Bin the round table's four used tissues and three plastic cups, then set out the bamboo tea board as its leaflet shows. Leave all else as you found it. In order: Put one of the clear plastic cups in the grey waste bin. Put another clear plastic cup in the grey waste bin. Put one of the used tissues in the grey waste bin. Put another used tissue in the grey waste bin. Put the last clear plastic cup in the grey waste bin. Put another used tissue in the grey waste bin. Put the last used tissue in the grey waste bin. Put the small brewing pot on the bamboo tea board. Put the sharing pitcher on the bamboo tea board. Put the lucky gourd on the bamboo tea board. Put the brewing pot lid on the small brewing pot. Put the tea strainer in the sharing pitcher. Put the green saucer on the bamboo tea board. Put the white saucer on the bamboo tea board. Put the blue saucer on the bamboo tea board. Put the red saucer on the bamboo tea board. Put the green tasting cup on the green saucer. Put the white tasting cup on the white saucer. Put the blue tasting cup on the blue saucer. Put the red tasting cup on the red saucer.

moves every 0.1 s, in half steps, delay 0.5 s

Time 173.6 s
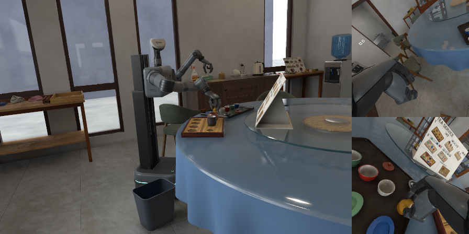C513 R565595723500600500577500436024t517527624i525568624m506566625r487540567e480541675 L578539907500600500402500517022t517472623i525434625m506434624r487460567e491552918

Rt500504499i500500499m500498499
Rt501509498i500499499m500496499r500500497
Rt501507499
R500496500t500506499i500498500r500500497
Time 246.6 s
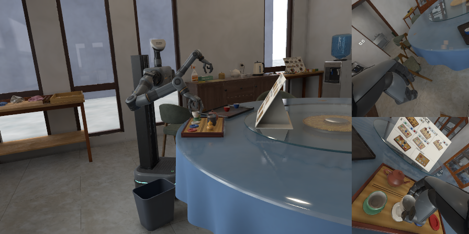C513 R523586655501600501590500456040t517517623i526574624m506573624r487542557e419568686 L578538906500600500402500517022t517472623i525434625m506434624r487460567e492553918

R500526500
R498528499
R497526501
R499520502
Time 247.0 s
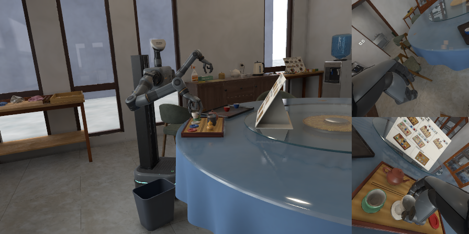C513 R523586655500600500590500456040t517517623i526574624m506573624r487542557e419568685 L578539907500600500402500517022t517472623i525434625m506434624r487460567e492553918

R500514500t500509499i500496500m500495500r500501499
Rt500503500i500499500m500498500r500501500
R500502500t500499500i500501500m500501500r500499500
Rt500499500i500501500m500501499r500499501
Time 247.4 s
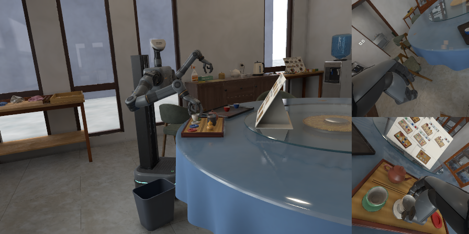C513 R523591655500600500590500456040t517517623i526574624m506573624r487542557e418570687 L578539906500600500402500517022t517472623i525434625m506434624r487460567e492553918

Rt500498500i500502500m500502500
Rt500498500i500502500m500502500
Rt500496500i500504500m500504500
Rt500498500m500504500r500499502
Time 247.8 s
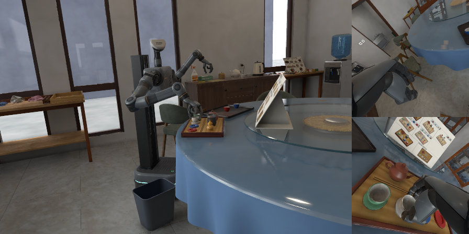C513 R523594655500600500590500456041t517516624i526574625m506574625r486543557e418570688 L578539906500600500402500517022t517472623i525434625m506434624r487460567e492553918

Ri500503500r500499505
Rt500501500m500502500r500499505
R500498500r500499506
R503486503
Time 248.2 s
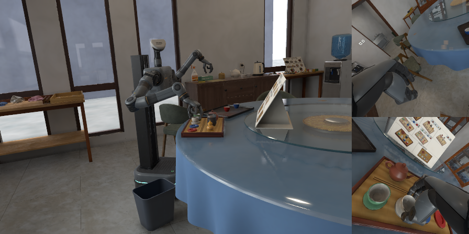C513 R523594655500600500590500456045t517514624i526576625m506576625r487542557e418570688 L578539907500600500402500517022t517472623i525434625m506434624r487460567e492553918

R507474510t500498500i500503500m500503500r500500503
R516468523t500497500m500503500
R527466538500498500500i500503500
R539466555
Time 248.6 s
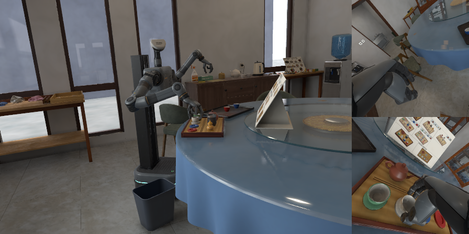C513 R523593655500600500590500456051t517513624i527580625m506580625r487541562e418570688 L578539907500600500402500517022t517472623i525434625m506434624r487460567e492553918

R551464567
R564466582500498500500
R574470593499496502500
R581478598501494503500
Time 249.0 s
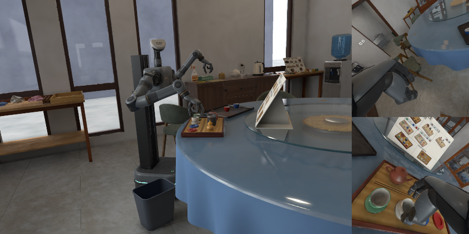C513 R526588658500600500590500456055t516511624i527582625m506583625r487540566e421569685 L578538906500600500402500517022t517472623i525434625m506434624r487460567e492553918

R582488601502494501500
R583496603501492498500
R582500605501490498500
R582506605501490498500
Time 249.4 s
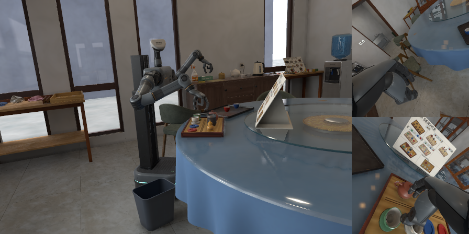C513 R538581675499600500590501457056t516510624i527583625m506583625r487540566e434565678 L578538906500600500402500517022t517472623i525434625m506434624r487460567e492553918

R580510604502492496500
R579510606502492496500
R579512606501490498500
R579514606501492498500
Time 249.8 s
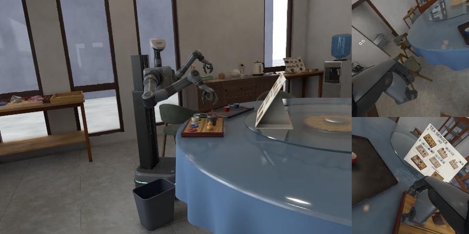C513 R554578694498600500592502461056t516510624i527583625m506583625r487540566e451563675 L578539907500600500401500517022t517472623i525434625m506434624r487460567e492553918

R580514604501494498500
R582514605501494498500
R582514605502494496500
R580516600
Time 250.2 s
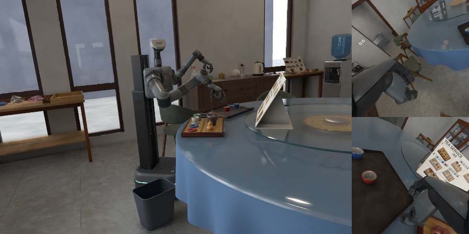C513 R571580717499600500594501467056t516510624i527583625m506583625r487540566e476566682 L579539906500600500401500517022t517472623i525434625m506434624r487460567e492553918

R575520591501498498500
R571522581503498499500
R563524568
R552524554e533480557
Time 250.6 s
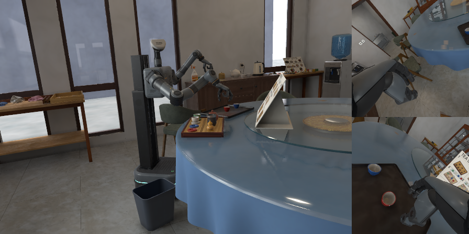C513 R591583743499600499596501473057t516510624i527583625m506583625r487540566e501565700 L578539906500600500401500517022t517472623i525434625m506434624r487460567e492553918

R543522546
R533518533
R525516522
R513510510
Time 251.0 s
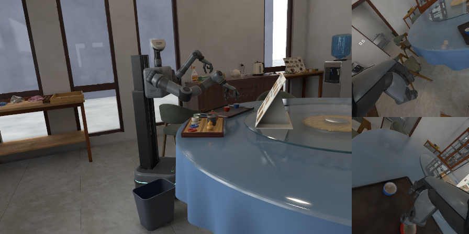C513 R608587762499600499597501475057t516510624i527583625m506583625r487540566e514562717 L579539907500600500401500517022t517472623i525434625m506434624r487460567e492553918

hold
hold
hold
hold
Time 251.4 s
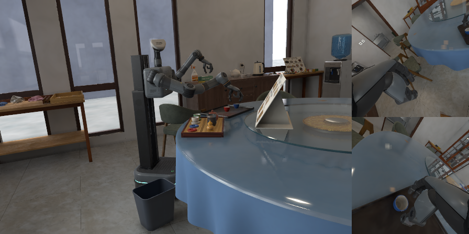C513 R616591771500600500597500475057t516510624i527583625m506583625r487540566e519558726 L579539907500600500401500517022t517472623i525434625m506434624r487460567e492553918

R501518498
R499534497
R498534499
R498524499t500504500i500497500m500497500
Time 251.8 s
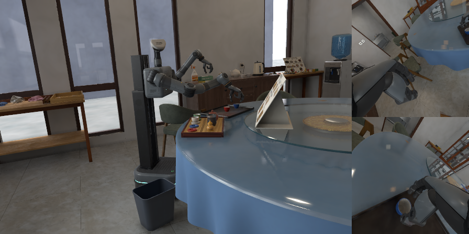C513 R617592772500600500597500475057t516510624i527583625m506583625r487540566e519558727 L578539907500600500402500517022t517472623i525434625m506434624r487460567e492553918

R500512500t500506500i500495500m500495500
Rm500495500
Rt500504500i500495500m500495500
Rt500504500i500495500m500495500
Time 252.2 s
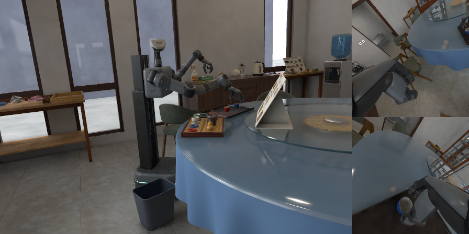C513 R617597772500600500597500475057t516510624i527583625m506583625r487540566e518560727 L579539907500600500402500517022t517472623i525434625m506434624r487460567e492553918

Ri500495500m500495500
Rt500499500i500499500m500495500
Rt501500500i500499500m500499500
Rt501506499i500498499m500499499
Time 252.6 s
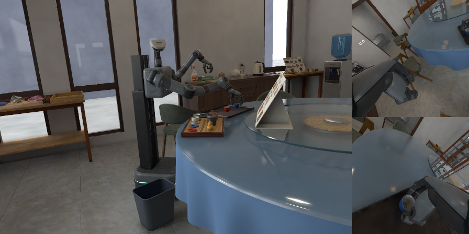C513 R617599772500600500597500475047t517515624i526579625m506578625r487540566e517561727 L578539907500600500402500517022t517472623i525434625m506434624r487460567e492553918

Rt501512498i500495499m500497498r500500497
R498498499t500513498i500494499m500495498
R497486497m500495499r500500497
R493472492i499493499r500500497
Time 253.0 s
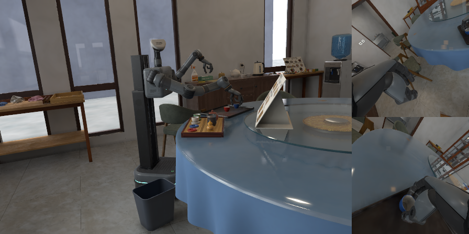C513 R617599772500600500597500475042t516516624i526575625m506574625r487540566e517561727 L578539907500600500402500517022t517472623i525434625m506434624r487460567e492553918

R481464478r500500497
R469464462t502511499m500494499r500500497
R458466443499502502500
R447464428499504502500m500495499r500501497e467508428
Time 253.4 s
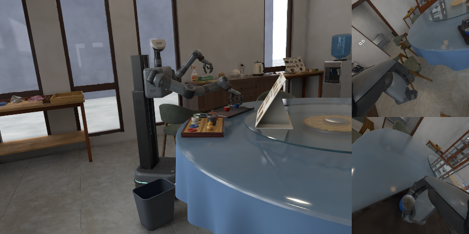C513 R617599772500600500597500475039t516518623i526575624m506573624r487540564e517561727 L579539907500600500402500517022t517472623i525434625m506434624r487460567e492553918

R435468411500508500500e452512417
R428474397500510500500e439516415
R423480388499510502500t501512498r500501499e431516416
R421486388499510502500e424514421
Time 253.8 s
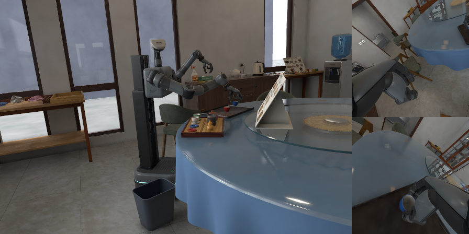C513 R612591766500600500597500475039t516518623i526575624m506573624r487540560e514562718 L579539907500600500402500517022t517472623i525434625m506434624r487460567e492553918

R420488387501512503500e417510427
R419488389501514503500e412504434
R417486392499514502500
R414486393499514502500
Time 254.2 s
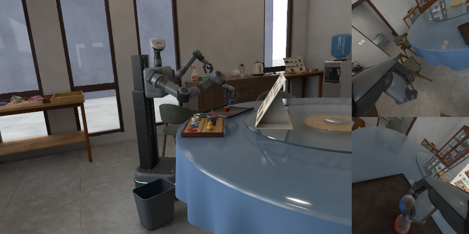C513 R598585746501600500595499469039t517518624i526575624m506573624r487541557e501565700 L579539907500600500402500517022t517472623i525434625m506434624r487460567e492553918

R414486393499514502500
R414484395499514502500
R414484393499516502500
R418486390499518502500
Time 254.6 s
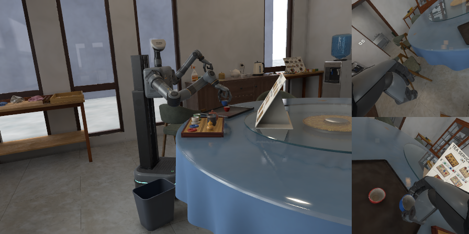C513 R583582725501600501592500461039t517518624i526575624m506573624r487542557e487567688 L579539906500600500402500517022t517472623i525434625m506434624r487460567e492553918

R424488387499520502500
R428490384499522502500
R431492381499522502500
R432494379500522500500
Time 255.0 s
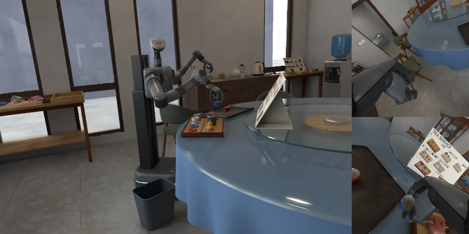C513 R561578699501600500587500451039t517518623i526575624m506573624r487542557e459564677 L579539906500600500402500517022t517472623i525434625m506434624r487460567e492553918

R435502383500522500500e442498511
R437512388499518502500
R441522403499514502500
R447528419499510502500
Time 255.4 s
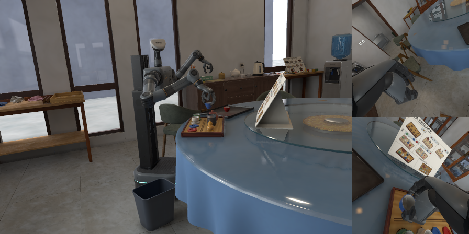C513 R547576678500600500580500440039t517518623i526575624m506573624r487542557e444562675 L578539907500600500402500517022t517472623i525434625m506434624r487460567e492553918

R455530434497506501500
R464530449498504499500
R473526462
R479520473
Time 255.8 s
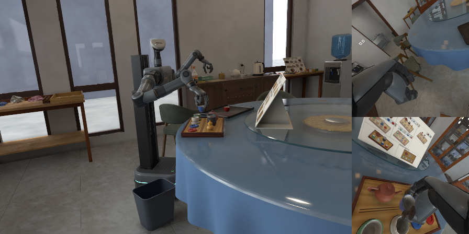C513 R531577650500600501569500428039t517518623i526575624m506573624r487542557e429563679 L578538907500600500402500517022t517472623i525434625m506434624r487460567e492552918

R489510486
hold
hold
hold
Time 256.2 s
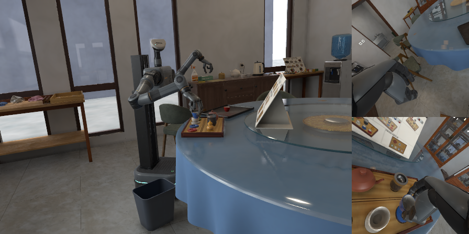C513 R521584636500600500566500425039t517518623i526575624m506573624r487542557e423566682 L578539906500600500402500517022t517472623i525434625m506434624r487460567e492552918

R497514501
R496528500
R496530498t500512498r500501499
R498526499
R500522500
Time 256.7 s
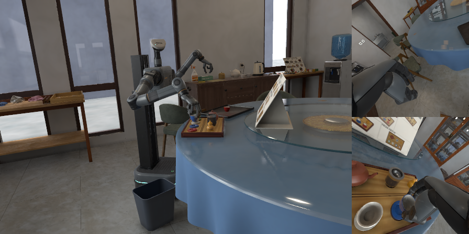C513 R519586634500600500566500425039t517518623i526575624m506573624r487542557e423566683 L578539907500600500402500517022t517472623i525434625m506434624r487460567e492552918

R500516500t500509499i500496500m500496499
Rt500503500i500498500m500499500
Rt500499500i500501500m500501500
Rt501499500m500501500
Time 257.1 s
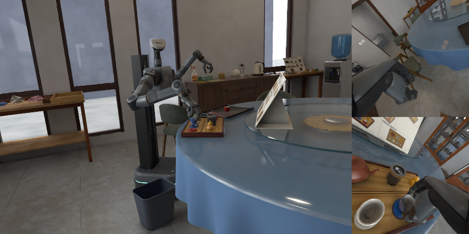C513 R519591634500600500566500425039t516518623i526575624m506573625r486543556e421568684 L578538906500600500402500517022t517472623i525434625m506434624r487460567e492552918

Rt501498500i500502500m500502500
Rt500498500i500502500m500502500
Rt500496500i500504500m500506500r500499502
Rt500497500m500505500r500498506
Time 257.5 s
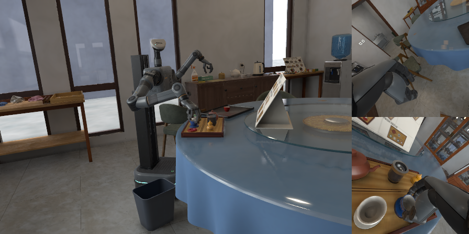C513 R519594634500600500566500425040t515518624i526575625m506574625r486543556e421569685 L578539906500600500402500517022t517472623i525434625m506434624r487460567e492552918

Rr500497506
Rt501500500r500498506
R500496500r500499505
R501480503
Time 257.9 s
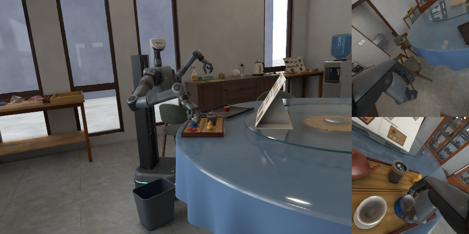C513 R519594634500600500566500425045t516515624i526577625m506576625r486543556e421569685 L578539907500600500402500517022t517472623i525434625m506434624r487460567e492552918

R504460506t500498500i500503500m500502500e504482486
R512450521500496500500t500497500m500503500
R524450539500490500500
R538450561500484500500i500501500r500500501
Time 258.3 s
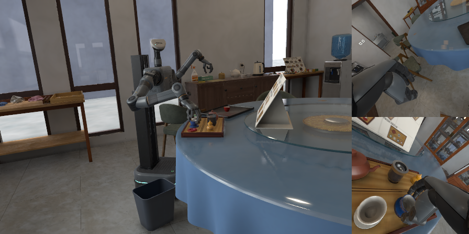C513 R519594634500600500566500425051t516513624i527580625m506581625r487540563e421569685 L578539907500600500402500517022t517472623i525434625m506434624r487460567e492552918

R548458579500480500500
R558466594500476500500
R566472607500472500500
R569482610500470500500
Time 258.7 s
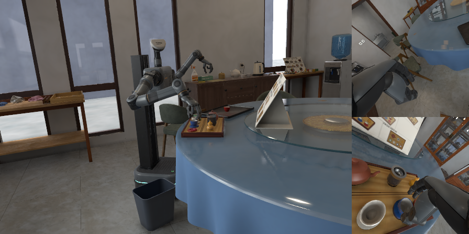C513 R521585637500600500568500426055t517511624i527583625m506583625r487540566e423565682 L578539906500600500402500517022t517472623i525434625m506434624r487460567e492553918

R568492612502468501500
R568504612502464501500
R568512612503462499500
R568516612503464499500
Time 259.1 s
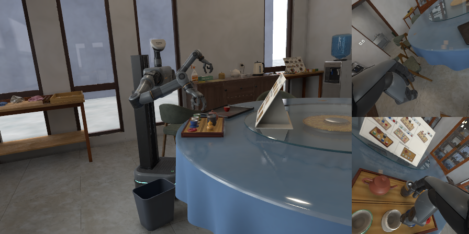C513 R532577655500600499579499438056t517510624i527583625m506583625r487540567e430563678 L578538907500600500402500517022t517472623i525434625m506434624r487460567e492553918

R567518614503466499500
R570518613503468499500
R570518613503472499500
R572518614501478498500
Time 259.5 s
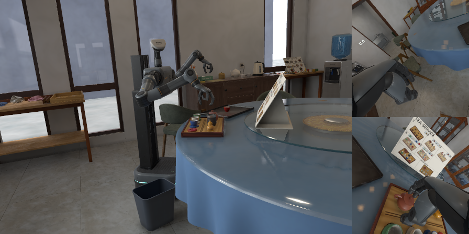C513 R545575677499600499590500457056t517510624i527583625m506583625r487540567e440561675 L578539907500600500401500517022t517472623i525434625m506434624r487460567e492553918

R572518614501482498500
R570518608501484498500
R568522601501488498500
R563526590501490498500
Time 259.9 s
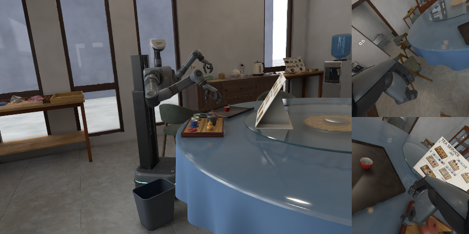C513 R562579704499600500599501484056t517510624i527583625m506583625r487540567e462563676 L578538906500600500402500517022t517472623i525434625m506434624r487460567e492553918

R556528576
R549528562501496498500
R540528547501496498500
R531524534
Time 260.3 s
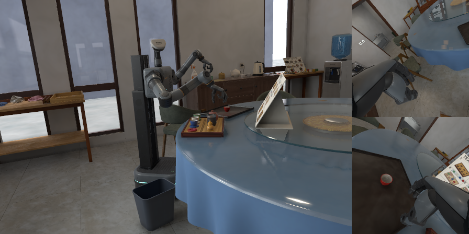C513 R577583728499600500600501497056t517510624i527583625m506583625r487540567e482567685 L578539907500600500401500517022t517472623i525434625m506434624r487460567e492553918

R522518523
R512510512
hold
hold
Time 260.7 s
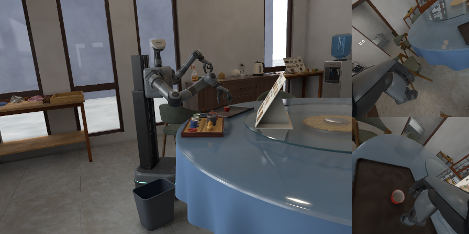C513 R587588742499600499600501501056t517510624i527583625m506584625r487540567e492568693 L579539907500600500401500517022t517472623i525434625m506434624r487460567e492553918

hold
hold
R500518500
R500532500
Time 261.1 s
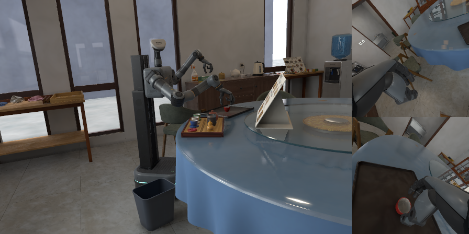C513 R593592748500600500600500502056t517510624i527583625m506584625r487540567e496569697 L579539907500600500402500517022t517472623i525434625m506434624r487460567e492553918

R500532500
R499524502t500503500i500497500m500497500
R499514502t500505500i500495500m500495500
R500504500t500505500m500495500
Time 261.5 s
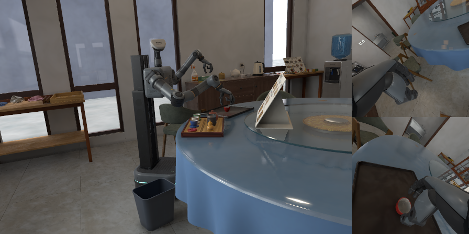C513 R593592748500600500600500502056t517510624i527583625m506584625r487540567e496570697 L578539907500600500402500517022t517472623i525434625m506434624r487460567e492553918

Rt500504500i500495500m500494500
Rt500504500i500495500m500494500
Rt500504500i500495500m500494500
Rt500499500i500495500m500498500
